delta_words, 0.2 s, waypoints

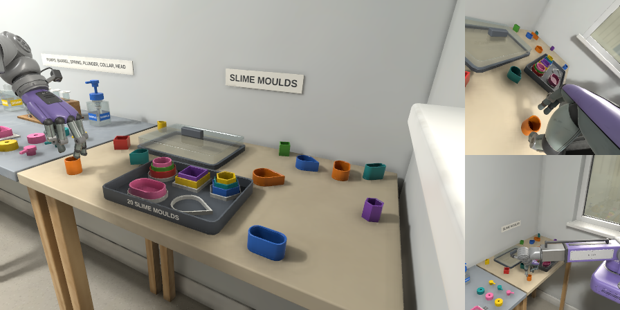R -359 235 593, 1 100 0, 92 0 -39, 44, tips 15 18 122, 23 77 123, 6 77 123, -8 31 78, -18 32 70. Base. Camera 293, 1 37 93, 100 -3 0

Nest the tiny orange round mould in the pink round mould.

R down 6 tipaway 0 open 1t500500500i500499500r500500499l500500501
